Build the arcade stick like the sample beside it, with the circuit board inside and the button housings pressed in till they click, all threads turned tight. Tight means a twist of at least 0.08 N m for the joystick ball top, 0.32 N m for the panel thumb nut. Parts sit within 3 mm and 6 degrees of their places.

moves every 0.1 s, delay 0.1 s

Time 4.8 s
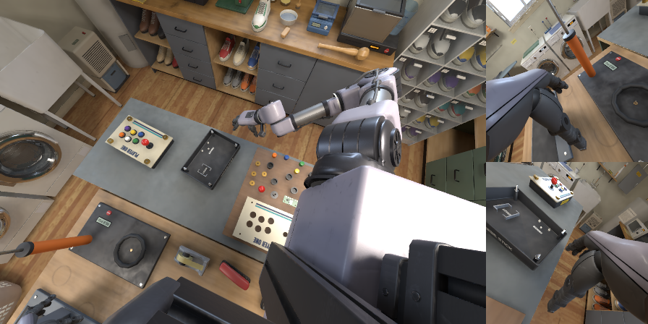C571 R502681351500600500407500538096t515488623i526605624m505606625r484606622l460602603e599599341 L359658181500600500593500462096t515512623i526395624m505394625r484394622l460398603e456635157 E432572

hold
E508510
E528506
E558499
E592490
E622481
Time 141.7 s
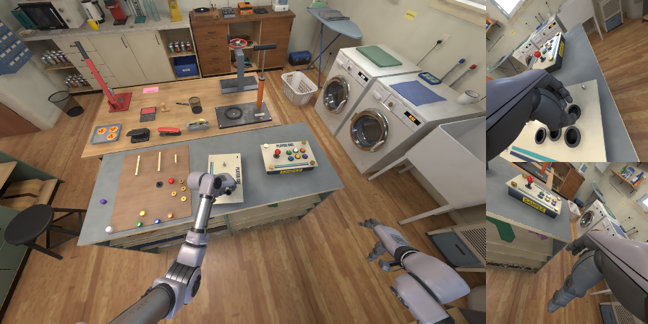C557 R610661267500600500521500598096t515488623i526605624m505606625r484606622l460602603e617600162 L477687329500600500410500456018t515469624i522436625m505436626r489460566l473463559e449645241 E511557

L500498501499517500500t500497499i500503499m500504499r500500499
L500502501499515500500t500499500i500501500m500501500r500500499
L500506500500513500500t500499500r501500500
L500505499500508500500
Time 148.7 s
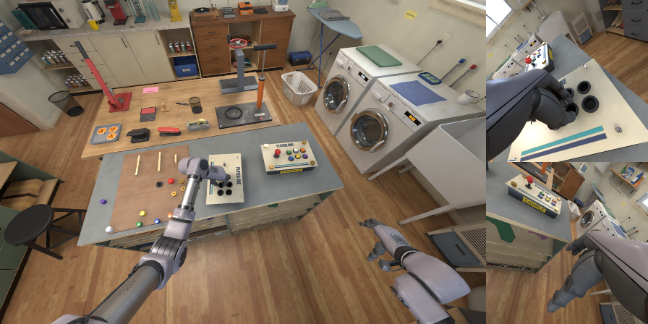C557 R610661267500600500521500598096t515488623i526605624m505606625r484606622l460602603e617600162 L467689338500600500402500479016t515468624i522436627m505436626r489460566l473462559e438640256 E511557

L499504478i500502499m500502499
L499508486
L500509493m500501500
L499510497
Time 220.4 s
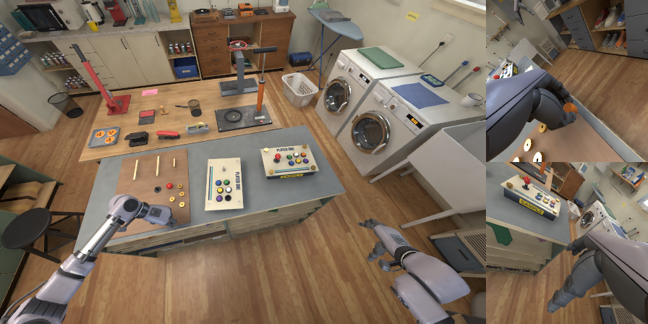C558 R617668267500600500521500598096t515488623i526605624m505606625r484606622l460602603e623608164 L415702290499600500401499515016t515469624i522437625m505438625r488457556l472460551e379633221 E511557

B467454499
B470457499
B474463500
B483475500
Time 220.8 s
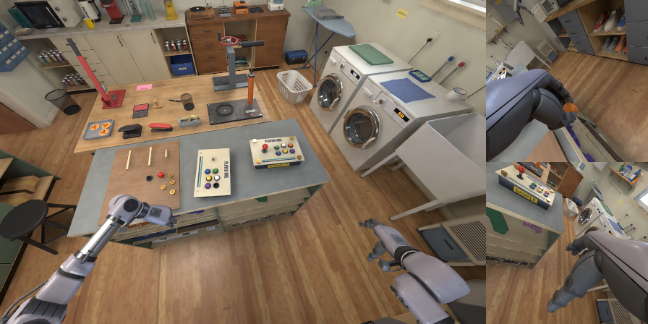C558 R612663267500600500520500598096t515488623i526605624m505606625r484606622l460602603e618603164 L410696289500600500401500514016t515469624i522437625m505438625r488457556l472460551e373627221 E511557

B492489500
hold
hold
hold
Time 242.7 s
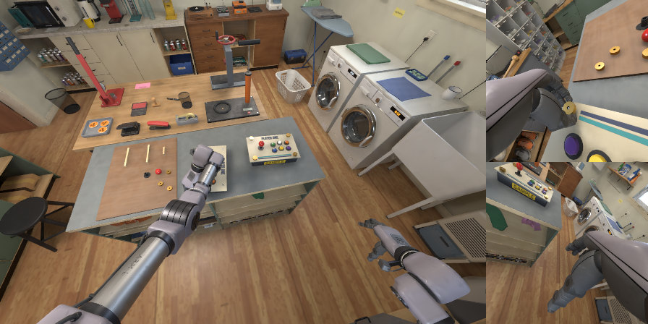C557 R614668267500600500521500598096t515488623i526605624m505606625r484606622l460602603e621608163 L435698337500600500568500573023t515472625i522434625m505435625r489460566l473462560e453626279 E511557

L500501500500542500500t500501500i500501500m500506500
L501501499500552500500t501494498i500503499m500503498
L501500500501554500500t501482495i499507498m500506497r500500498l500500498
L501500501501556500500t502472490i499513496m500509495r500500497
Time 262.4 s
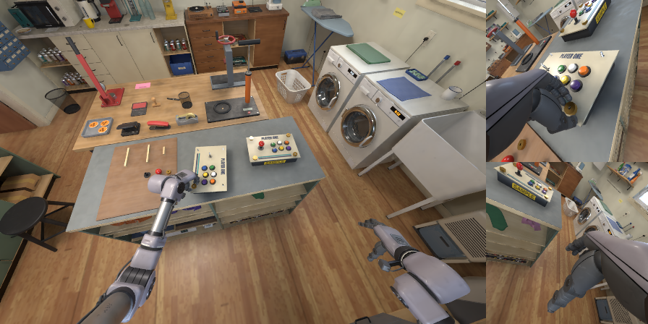C557 R614668267500600500521500598096t515488623i526605624m505606625r484606622l460602603e621608163 L435698337500600499460499408031t515476624i523430625m505430625r489460566l473462560e419653237 E511557

L500500500501446501500
L501500501501445501500
L501501501500447501500
L501500501500447501500
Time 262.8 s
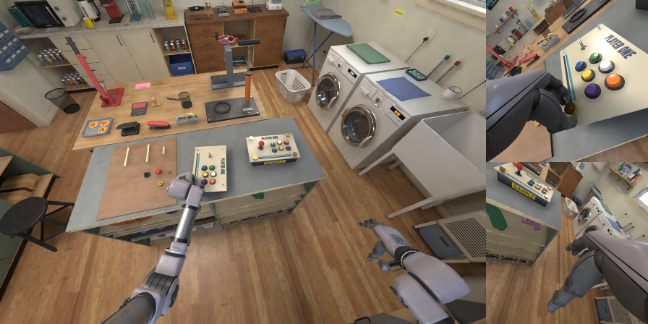C557 R614668267500600500521500598096t515488623i526605624m505606625r484606622l460602603e621608163 L435698337502600500536499407031t515476624i523430625m505430625r489460566l473462560e437657233 E511557

L501500501500446502500
L501500501499445502500
L501500501499445501500
L500499501500446501500
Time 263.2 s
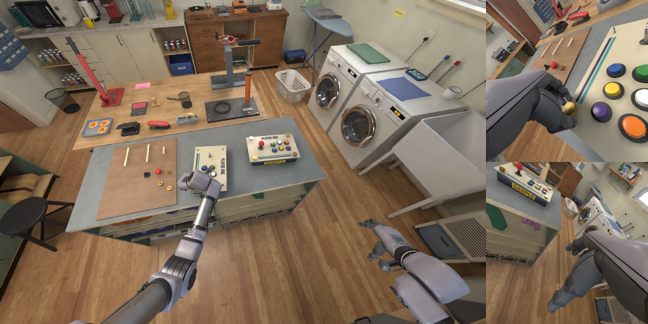C557 R614668267500600500521500598096t515488623i526605624m505606625r484606622l460602603e621608163 L435698338501600500595499468031t515476624i523430625m505430625r489460566l473462560e452650248 E511557

L500500500500446501500
L500499501499446501500
L500499501500448502500
L500499501501452505500
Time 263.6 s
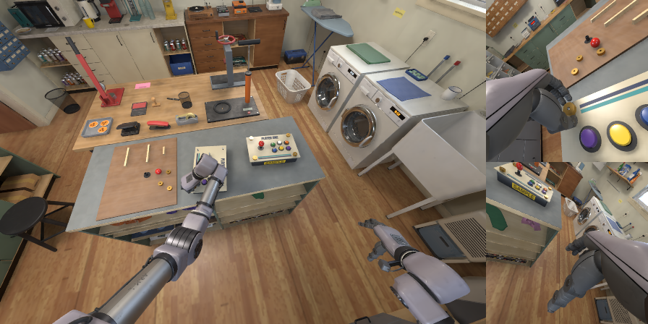C557 R614668267500600500521500598096t515488623i526605624m505606625r484606622l460602603e621608163 L435698338500600501594500535031t515476624i523430625m505430625r489460566l473462560e454641263 E511557

L501501499501461506500
L501499500501479504500
L500499499500493501500
hold
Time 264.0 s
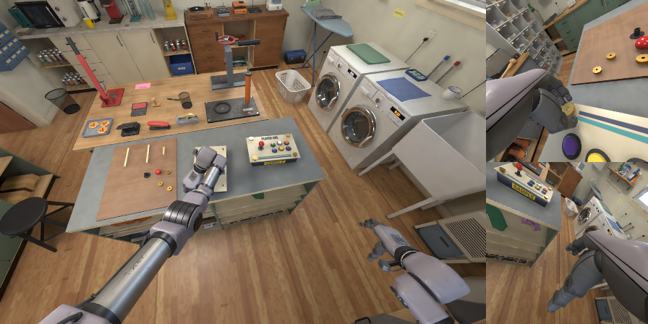C557 R614668267500600500521500598096t515488623i526605624m505606625r484606622l460602603e621608162 L435698338493600502569504572031t515476624i523430625m505430625r489460566l473462560e455626279 E511557

hold
hold
L500500500500502500500
L500500500500504500500t500496500i500504500m500504500
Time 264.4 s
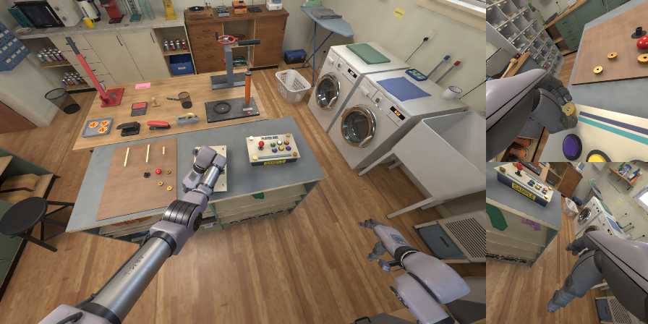C557 R614668267500600500521500598096t515488623i526605624m505606625r484606622l460602603e621608163 L435698338493600501569504572031t515476624i523430625m505430625r489460566l473462560e455626279 E511557

L501500499500504500500
L500500500500507500500i500504500m500504500
L500501500500523500500t500496500i500504500m500504500
L500501500500541500500i500504500m500504500
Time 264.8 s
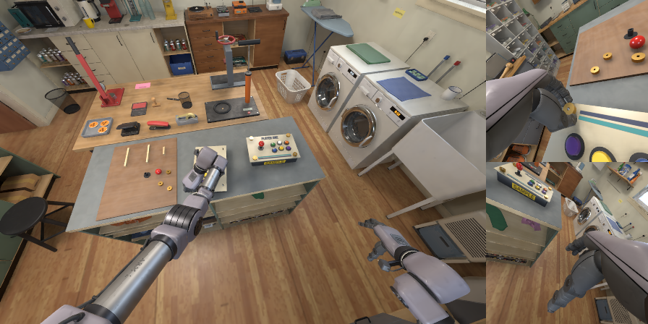C557 R614668267500600500521500598096t515488623i526605624m505606625r484606622l460602603e621608163 L435698338494600502576504564023t515472624i522434625m505434625r489460566l473462560e455629276 E511557

L501501497500550500500t500496500i500504500m500500499
L500500498500553501500t500501500i500502500m500499500
L500501499501552501500t501481494i499509497m500509496r500500499l500500499
L500501498501552501500t503463483i499518493m500519492r500500497l500500497
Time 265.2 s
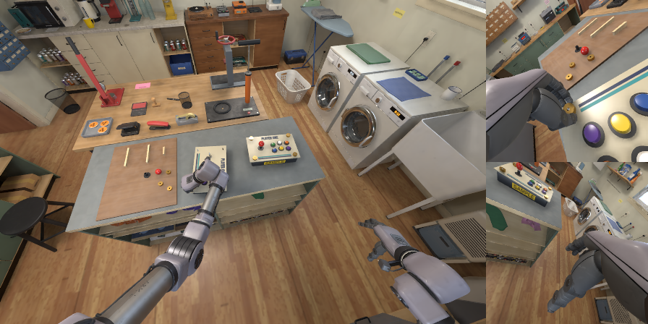C557 R614668267500600500521500598096t515488623i526605624m505606625r484606622l460602603e621608163 L435698338496600505600504500021t516472625i522437625m505435625r489460566l473462560e455645256 E511557

L499500498501553500500t506451471i498525488m500524487
L498500499500553500500t505453472r500500497
L498499499500551500500i498526488m500524487r500500497l500500498
L498499499501550501500i498525489l500500498
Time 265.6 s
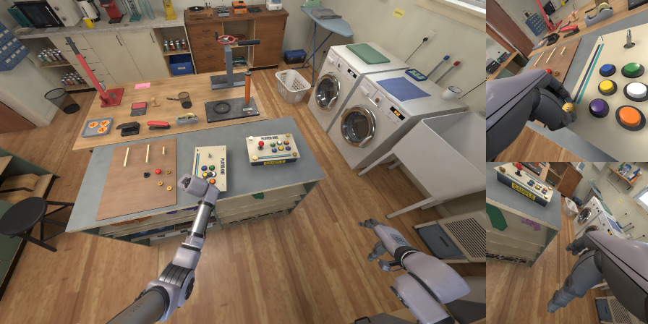C557 R614668267500600500521500598096t515488623i526605624m505606625r484606622l460602603e621608163 L436698338502600506566503425015t517468624i522438625m505437624r489460562l473462556e445656235 E511557

L498499499502539500500r500500497l500500498
L498499499501527500500r500499497l500500498
L497499500500520500500
L497499500500518500500i498526488m500525487r500499498l500499498
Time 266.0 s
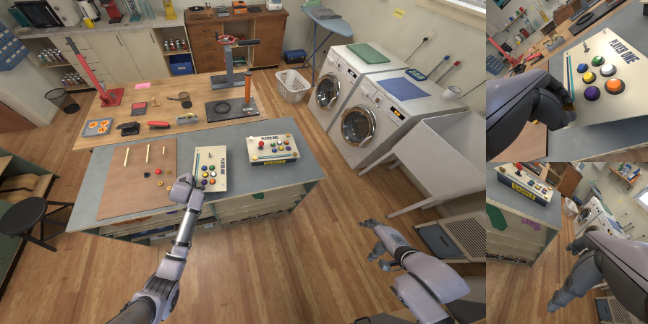C557 R614668267500600500521500598096t515488623i526605624m505606625r484606622l460602603e621608163 L436698337505600505527504404015t517468624i522438625m505437624r488459558l473462554e436657230 E511557

L498499500500518500500
L498499501500519500500
L498499501500519500500r500499499l500499498
L497499501500518500500
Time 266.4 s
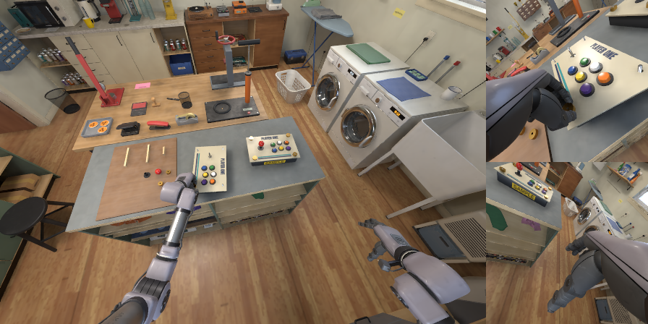C557 R614668267500600500521500598096t515488623i526605624m505606625r484606622l460602603e621608163 L436698337506600504504504400015t517468624i522438625m505437625r488459557l473461553e430657230 E511557

L497499501500519500500
L498499501500519500500
L498499501500519499500
L498499501500519499500
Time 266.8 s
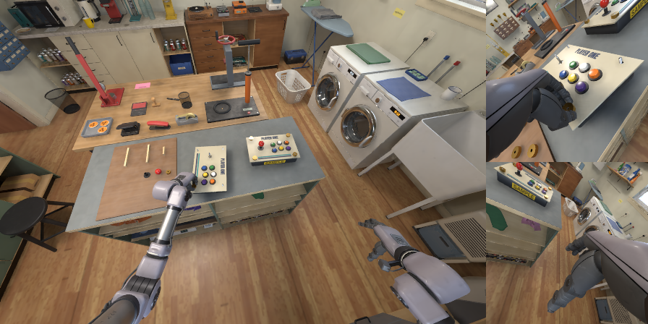C557 R614668267500600500521500598096t515488623i526605624m505606625r484606622l460602603e621608163 L436698337506600502477504403015t517468624i522438625m505437625r488458556l472461551e423656232 E511557

L498499501500518500500t503455473r500499499l500499500
L498499501500519500500
L498499501500519500500
L498499501500519500500
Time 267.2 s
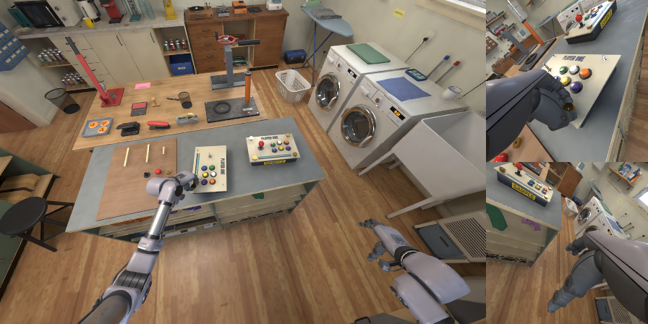C557 R614668267500600500521500598096t515488623i526605624m505606625r484606622l460602603e621608163 L436698337507600501453504412015t518468624i522438625m505437624r488457555l472460551e417653235 E511557

L499499502500519500500
L499499502500519499500
L499499501500519499500
L499499501500519500500t500454473
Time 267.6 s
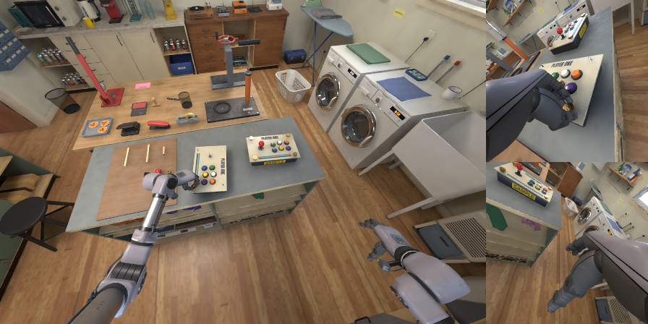C557 R614668267500600500521500598096t515488623i526605624m505606625r484606622l460602603e621608163 L435698337507600499431504427015t519468624i522438625m505438624r488457555l472460551e412650240 E511557

L499499501500519500500
L499499501499518500500
L499499501499515500500
L499499501500511500500
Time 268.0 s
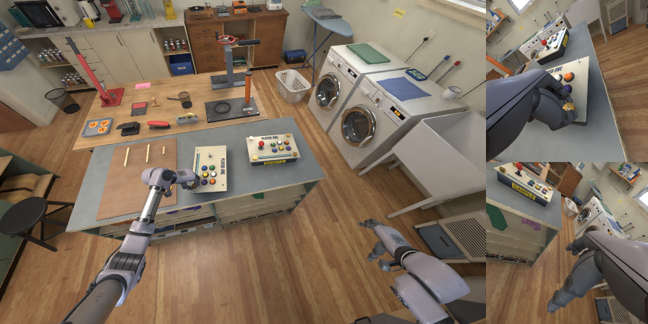C557 R614668267500600500521500598096t515488623i526605624m505606625r484606622l460602603e621608163 L435698337506600497416504446015t519468624i522438625m505438624r488457555l472460551e411647247 E511557

L499499501500508500500
L499499501500507500500t498454473m500523488
L499499501500507500500
L499499500500507500500
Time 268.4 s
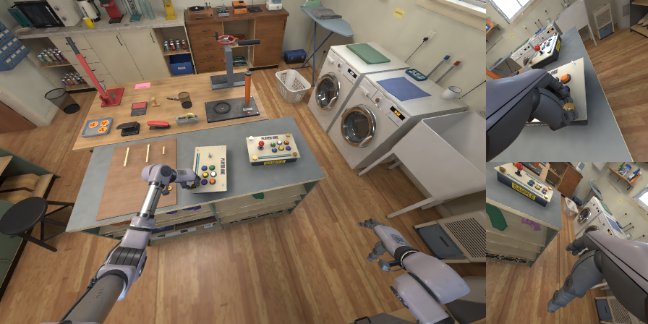C557 R614668267500600500521500598096t515488623i526605624m505606625r484606622l460602603e621608163 L435698337506600496411504455015t520468624i522437625m505439624r488457555l472460551e412646250 E511557

L499499500500508500500t496454473
L499499501500508500500
L500499501500508500500
L500500500500498500500
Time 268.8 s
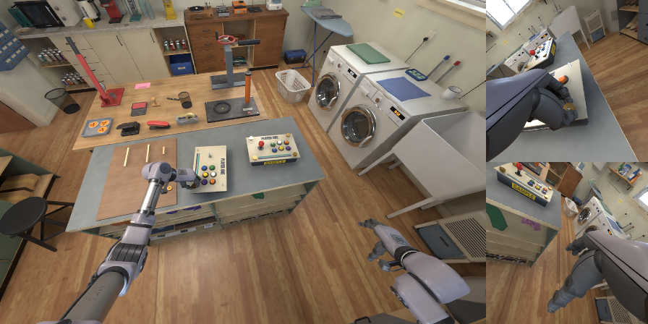C557 R614668267500600500521500598096t515488623i526605624m505606625r484606622l460602603e621608163 L435698337506600496407504463015t520468624i522437625m505439625r488457555l472460551e412645253 E511557

hold
hold
Lt496454473m500523487
hold
L499500501500501500500t496475490i499514495m500512494
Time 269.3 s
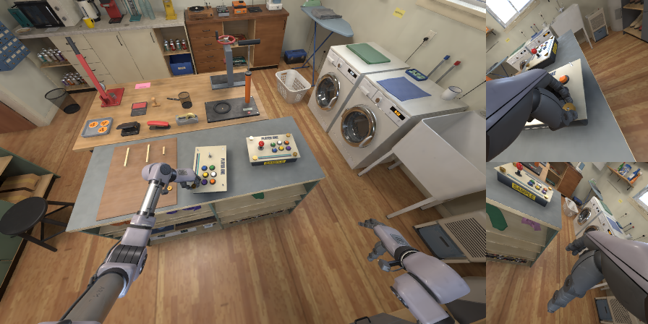C557 R614668267500600500521500598096t515488623i526605624m505606625r484606622l460602603e621608163 L435698337506600496409504459015t519468624i522438625m505438625r488457555l472460551e412645252 E511557

L499500501500500500500t501500500i500501500m500501500
Li500499500m500499500
L500500500500502500500t499500500
Lt498500500i500500499m500499500
L500500500500500500500t498501500i500500499m500499500
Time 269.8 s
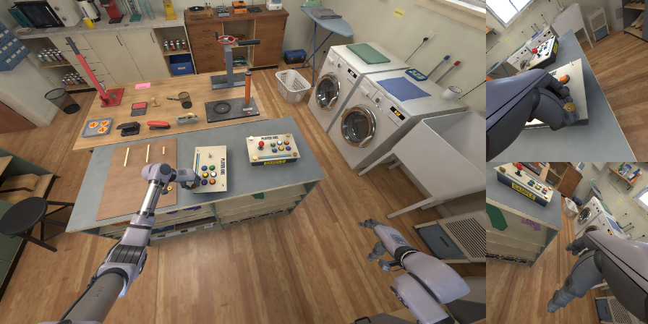C557 R614668267500600500521500598096t515488623i526605624m505606625r484606622l460602603e621608163 L435698337506600496409504460020t521470624i522435626m505436625r488457555l472460551e412645252 E511557

Lt498504499i500496500m500495500r500500501
L500500500500501500500t495508499i501492500m500492500r500502505l500501504
Lt494508500m500492500r500501505l501503505
Lt496504500i500497500m500497500r500501505l501502506
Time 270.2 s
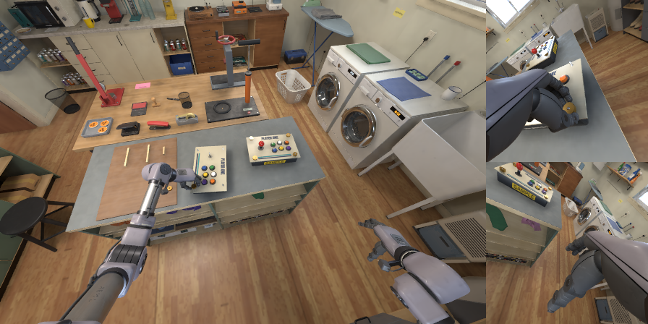C557 R614668267500600500521500598096t515488623i526605624m505606625r484606622l460602603e621608163 L435698337506600496408504460027t519474624i522432625m505432625r488457557l472460552e412645252 E511557

Lt499500501i500501500r500501505l500501504
Lm500502500r500501505l500500503
Lr500501504l500500502
L499494500m500500501
